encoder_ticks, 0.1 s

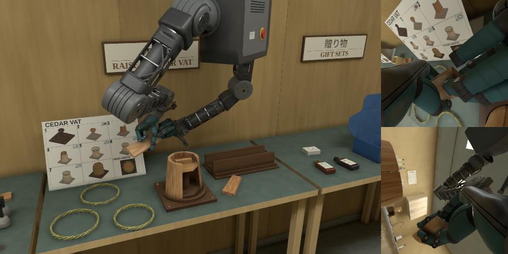R joints 2 10 -45 67 -47 74 13, 275 121 221, 23 96 -18, -55 28 79, 19, tips 15 30 125, 23 63 126, 6 65 126, -10 40 66. L joints 19 46 -76 124 6 -96 75, 274 185 193, -30 27 -91, -95 -14 27, 4, tips 15 -35 123, 23 -53 124, 7 -55 124, -11 -43 56. Torso joints 746. Base. Camera -464 1096 692, 48 -81 -33, -86 -51 -1
2072,2161,1537,2809,1508,2891,2192,19,15,30,125,23,63,126,6,65,126,-10,40,66,2267,2576,1187,3463,2112,957,2903,4,15,-35,123,23,-53,124,7,-55,124,-11,-43,56,746,0,0,2048

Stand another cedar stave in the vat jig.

2073,2158,1536,2807,1506,2885,2190,12,15,38,123,23,59,125,6,62,124,-10,40,65,2267,2576,1187,3463,2113,957,2903,0,17,-42,121,22,-52,124,6,-48,121,-10,-43,56,746,0,0,2048
